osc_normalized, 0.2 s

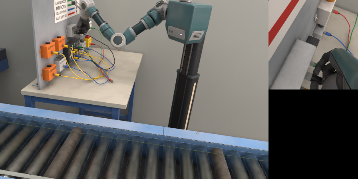R 464 -575 1078, 53 3 -85, -62 -67 -41, 3, tips 14 36 105, 18 63 108, 6 45 63, -10 43 56, -22 42 51. Base. Camera 1140 987 1486, -56 -71 -43, -81 58 9

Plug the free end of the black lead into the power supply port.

[-0.022, 0.007, 0.018, 0.000, 0.000, 0.000, 0.90, -0.003, -0.022, 0.000, -0.006, 0.018, 0.000, 0.000, 0.000, 0.000, 0.000, 0.000, 0.000, 0.000, 0.000, 0.000, 0.000, 0.000, 0.000]
